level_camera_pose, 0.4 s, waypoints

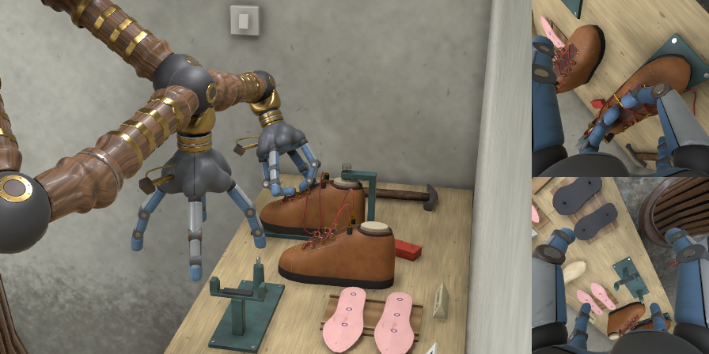R -127 716 1389, 0 100 0, -3 0 100, 195, tips 0 -110 179, 109 0 179, 0 109 179, -109 0 179. L 71 875 1953, 33 82 -47, -86 47 21, 12, tips 0 16 163, 136 0 166, 0 -16 163, -136 0 166. Base. Camera 1790, 0 39 92, 100 1 0
R468679597500600500497500600195t500500500i500500500m500500500r500500500 L518719738533582453414547521012t500500500i500500500m500500500r500500500 B500500500

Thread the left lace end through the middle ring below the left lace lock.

L518718738534583456414546521013i510500492r490500492
